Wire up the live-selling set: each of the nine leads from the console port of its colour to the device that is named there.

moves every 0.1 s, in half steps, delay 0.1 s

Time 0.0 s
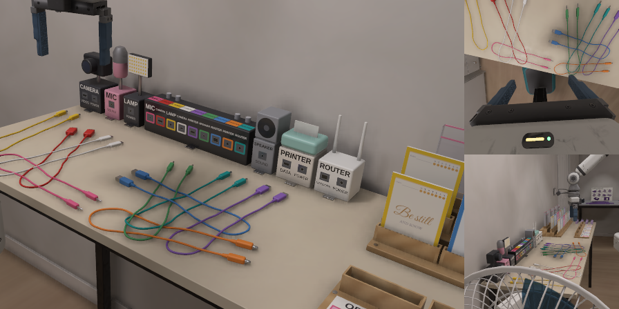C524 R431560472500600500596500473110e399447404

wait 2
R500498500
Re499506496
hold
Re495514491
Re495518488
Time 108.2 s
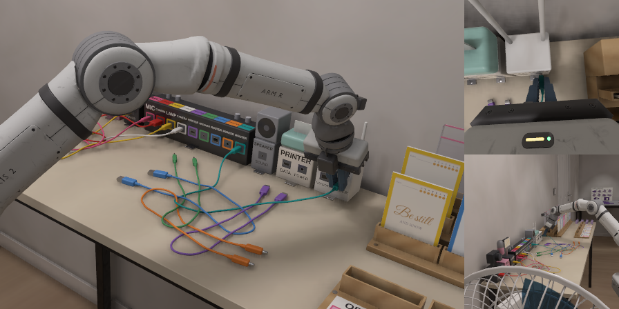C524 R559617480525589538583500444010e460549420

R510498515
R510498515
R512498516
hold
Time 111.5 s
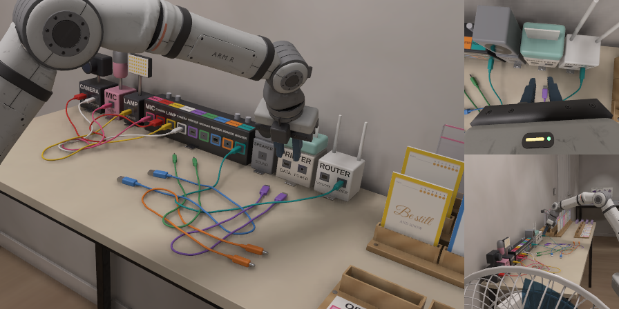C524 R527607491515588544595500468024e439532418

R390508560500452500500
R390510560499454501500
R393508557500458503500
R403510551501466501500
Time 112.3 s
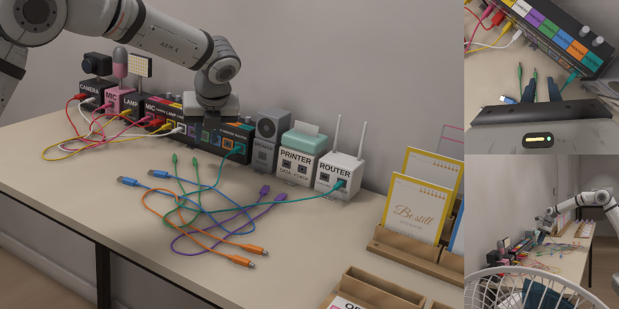C524 R487612512492588546598499518024e428529424

R490504506
hold
hold
R500520500497504500497
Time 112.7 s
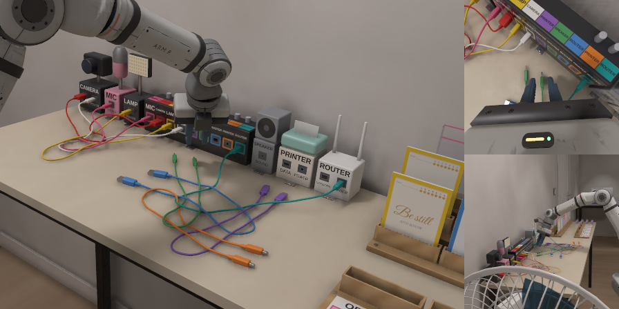C524 R484613513491588546598500519024e428529425

R500542500494506500500
R500552500493506498500
R500546500493506498500
R499536501
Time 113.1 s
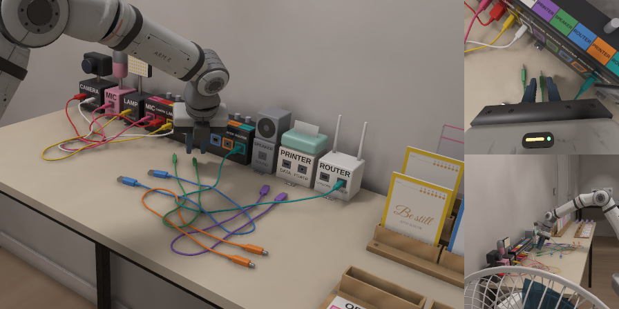C524 R484621513493590543599500516021e429531427

R500526500
R500514500
hold
R500500500
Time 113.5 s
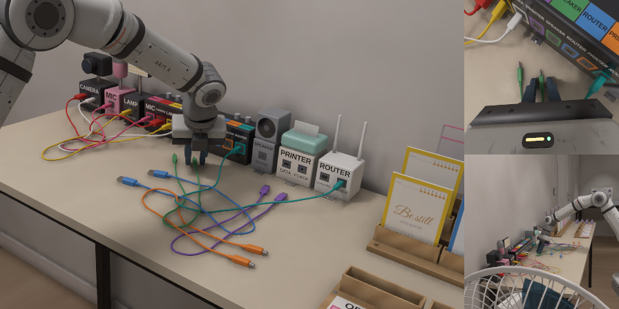C524 R484626513494591542599500515021e430532429

R500500500500500500479
hold
hold
hold
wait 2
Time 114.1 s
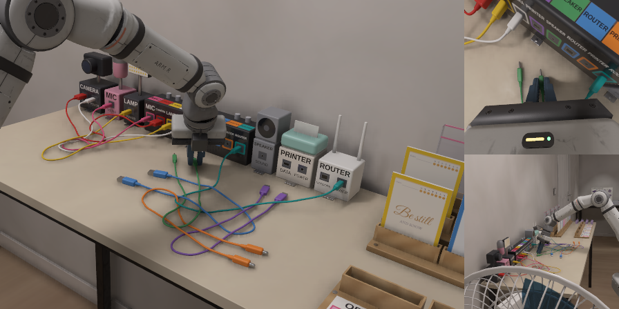C524 R484626513494591542599500515009e430532428

R500494500
R500482500
R500464500
R500448500
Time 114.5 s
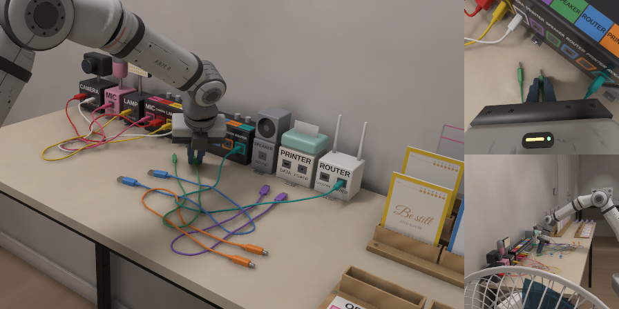C524 R484623513494591542599500515009e429531428

R500450500
R499474499
hold
R500500500
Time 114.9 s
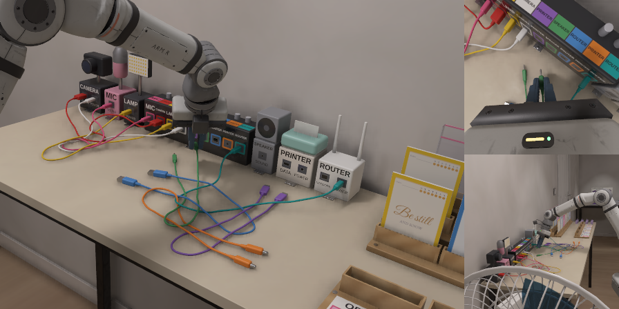C524 R484616513494591542599500515009e428530426

hold
hold
R515462487501518501500
R530426471503538500500
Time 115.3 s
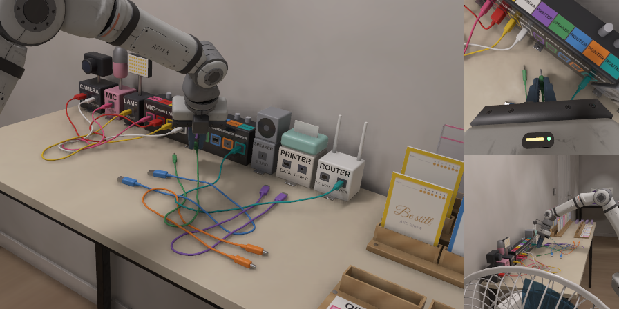C524 R485613513496590542600500510009e427529425

R545414455504554499500
R558434445504562499500
R575462434503566500500
R582488430504564499500
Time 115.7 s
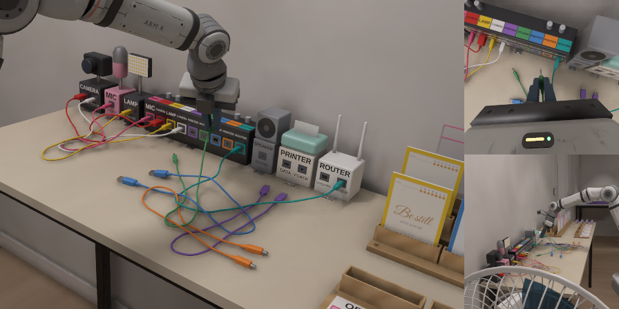C524 R497599501515589543594500467009e422524416

R580532448501550499500
R570564473501530499500
R551578503500514500500
R533570522
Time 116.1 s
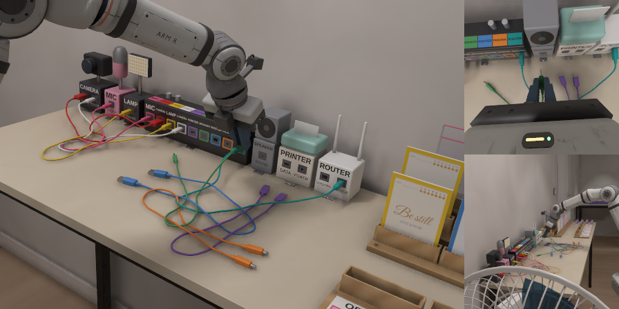C524 R511608494525588539583501445009e426525416

R522548534
R519528534
R512510519
hold
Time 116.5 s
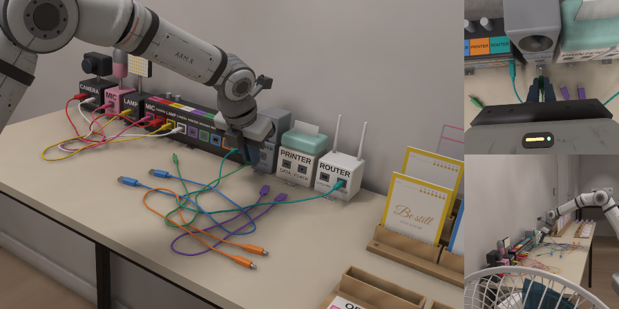C524 R516617501526589539583500444009e434531423

R500498500
hold
hold
R503500503
R505500509
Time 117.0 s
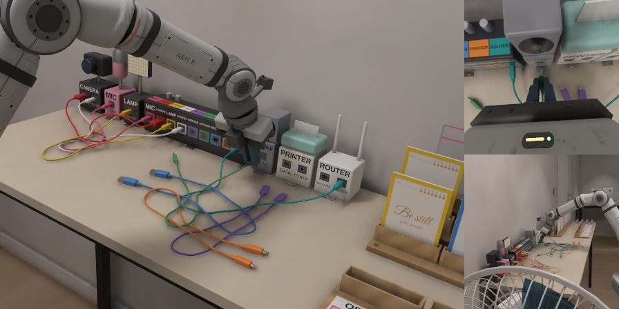C524 R516617501526589539583500444009e434531423

R506500510
R505500509
R505498509
R506498510
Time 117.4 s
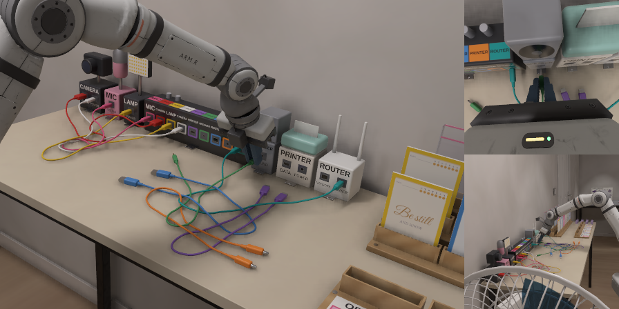C524 R517617503526589539583500444009e435533425

R506500510
R506500510
R506498510
R508498512
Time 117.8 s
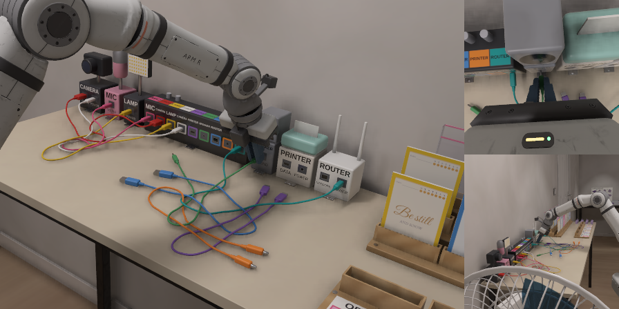C524 R518617505525589538583500444009e437534426

R509498513
R508498512
R510498515
R512500519
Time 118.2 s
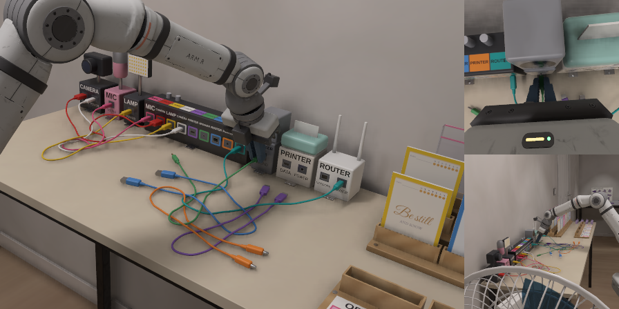C524 R519617506525589538583501444009e438535427

R514500522
R512498516
R512498516503500495500
R510500515
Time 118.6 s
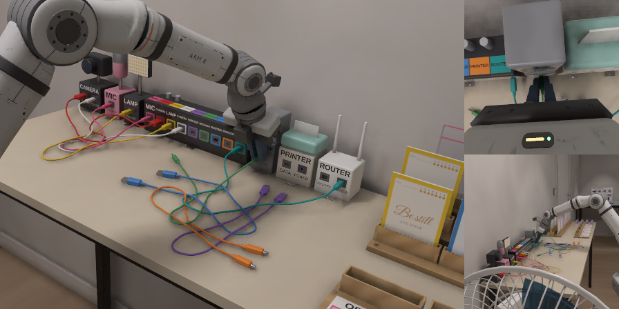C524 R520617507524590537583501444009e438536428

R508500512
R505498509
R503498503
R500498500
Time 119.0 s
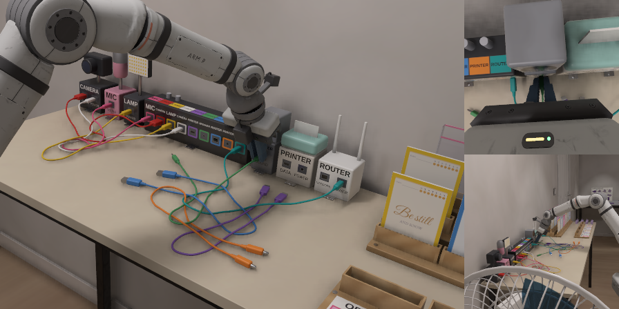C524 R520617507526589537583500444009e438535428

R497498497
hold
hold
hold
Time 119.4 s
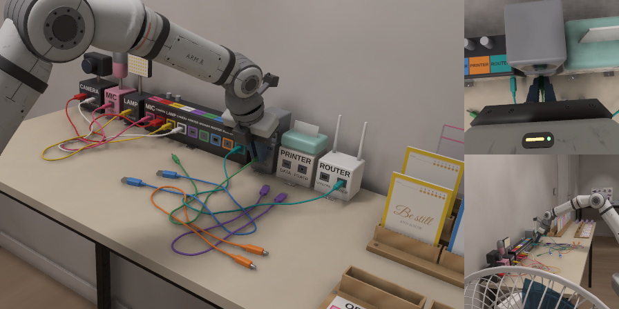C524 R520617507526588539583500444009e437535427

R499498499
hold
hold
hold
R500498500
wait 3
R500500500500500500510
R500500500500500500508
hold
hold
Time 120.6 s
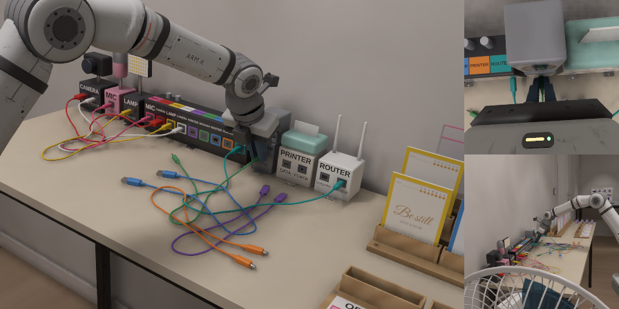C524 R520617507526588538583500444017e437535427

R497496497
R489474491
R475452484500498500507
R450444489500494500500
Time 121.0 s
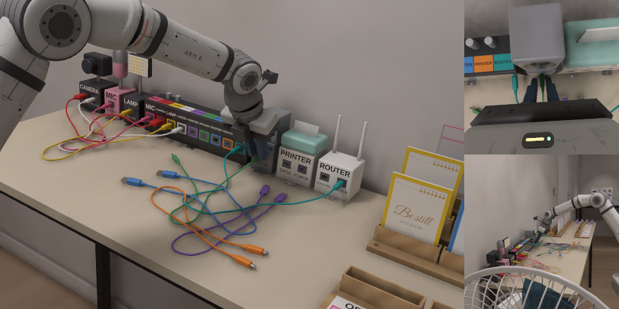C524 R517612505526588539583500445017e434532425

R425454500500486500500
R414476512500468500500
R419496521500452500500
R428508524500444503500
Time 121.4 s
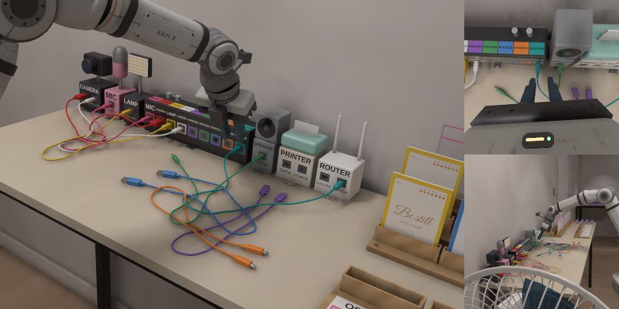C524 R501606507518588543593499464024e426527421

R434510522500440503500
R438508520500440500500
R436510522500442500500
R432512523500444500500
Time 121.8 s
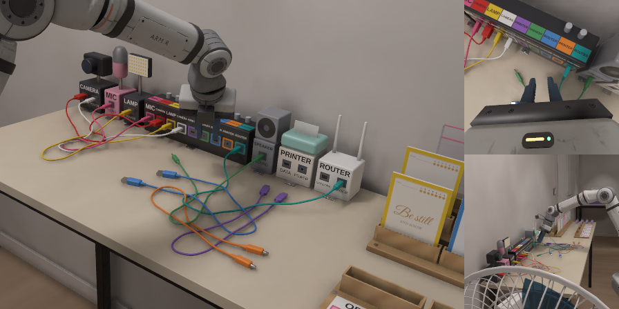C524 R487608511498589546600500506024e426527422

R434516522500448500500
R439518519500462500500
R452520516501480501500
R473512508501492501500
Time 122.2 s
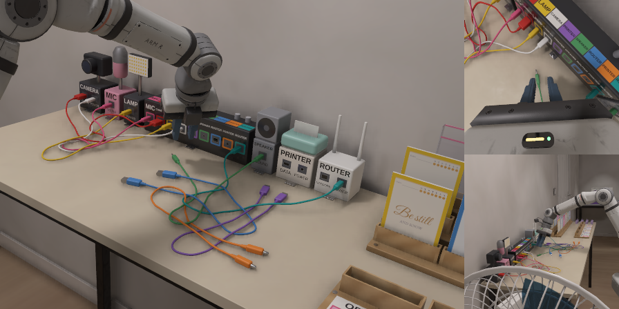C524 R475612515485588544595500532024e425528425

hold
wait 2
R500500500
R500504500500500500497
R500522500499496499500
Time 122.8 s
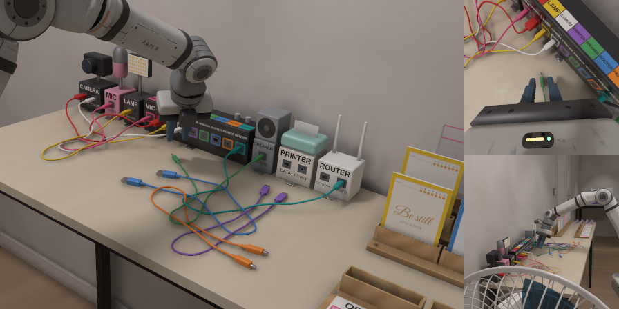C524 R473613516484588544594500534024e425528425

R500540500497492500500
R500550500497490500500
R501546499499492499500
R500536497
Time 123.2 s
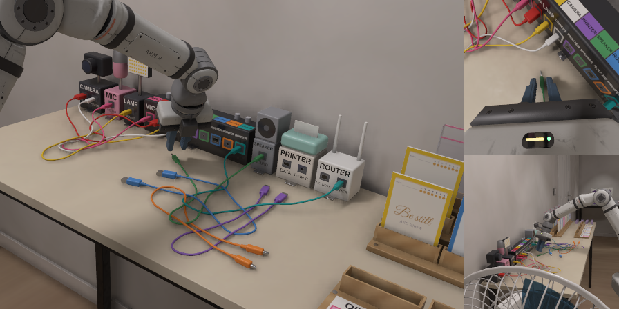C524 R473621516482589542592500539021e428531429

R500526500
R500514500
hold
R500502500500500500479
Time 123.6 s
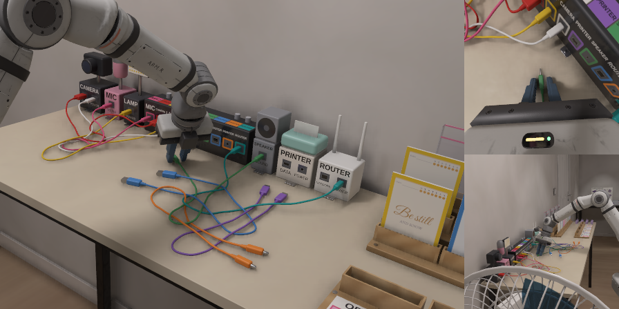C524 R473626516482589542592500540021e428532430

hold
hold
hold
hold
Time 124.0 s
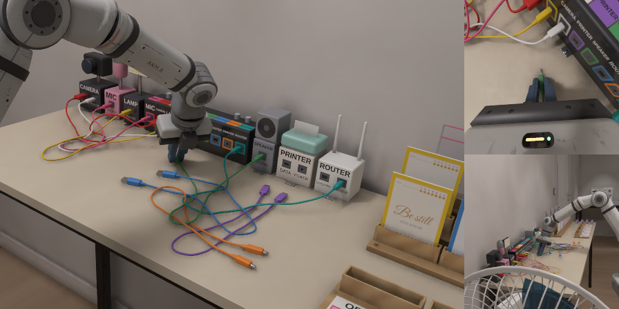C524 R473626516482589542592500540009e428532430

hold
R500500500
R500490500
R500476500
R500454500
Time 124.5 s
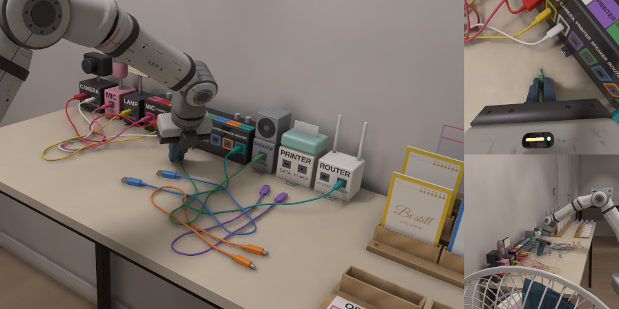C524 R473623516482589542592500540009e428531429

R500444500
R500460500
R500486500
hold
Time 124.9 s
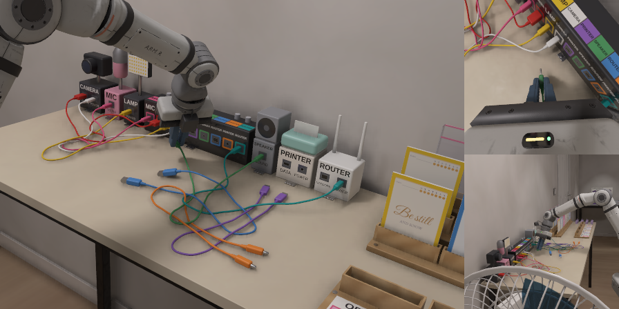C524 R473616516482589542592500540009e426529427

hold
R501496499500526500500
R501492499500554500500
R499490496501566501500
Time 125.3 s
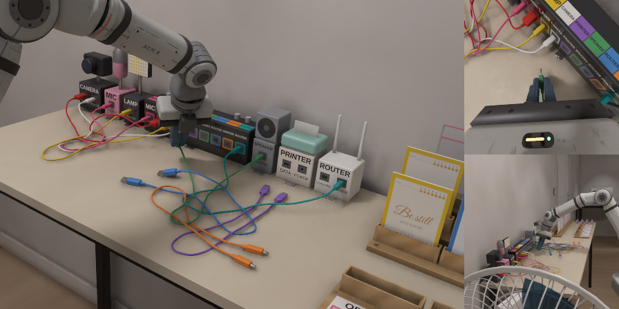C524 R473615516490589544597500522009e423527425

R502494496503568500500
R504498496501568499500
R504496496501568499500
R504496496500568500500
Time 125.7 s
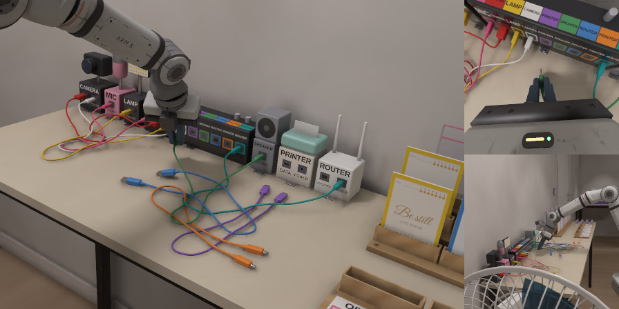C524 R474614515513588545596499473009e416524421

R507500499501564501500
R523508517501542499500
R538518536500520500500
R537516545
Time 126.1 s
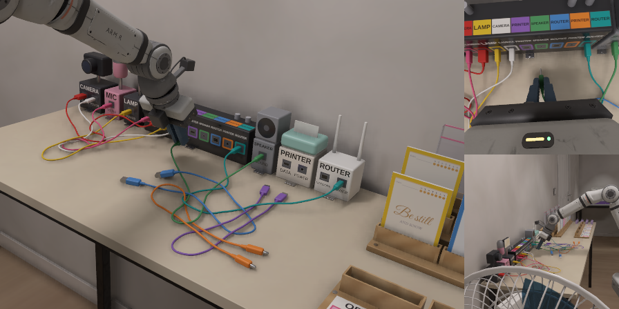C524 R479616518526588539583499445009e416525425

R528508537
R514500522
hold
hold
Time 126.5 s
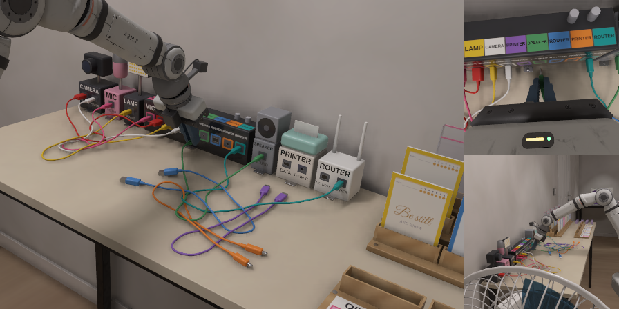C524 R482617523526588539583500444009e419528430

hold
hold
R500500500
hold
